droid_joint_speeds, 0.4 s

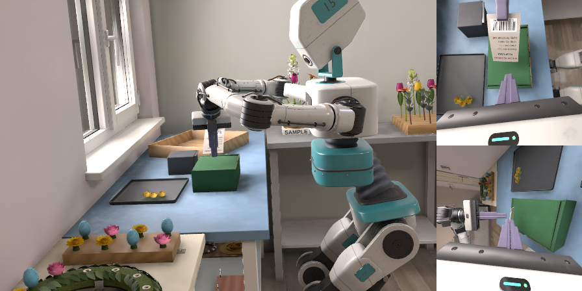R joints 98 62 -89 98 -39 60 -146, 486 -127 196, 8 84 -53, -9 -52 -85, 0. L joints 100 31 -87 93 109 -74 -22, 482 12 138, 3 -44 -90, -100 -8 0, 0. Torso joints 208. Base. Camera 311 1850 543, 8 -98 -20, -100 -7 -7

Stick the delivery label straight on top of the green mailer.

[-0.15, -0.08, -0.04, -0.06, 0.20, -0.06, -0.40, 1.00, -0.08, -0.05, 0.06, -0.17, 0.10, -0.06, -0.37, 1.00, 0.002, 0.000, 0.000, 0.000]
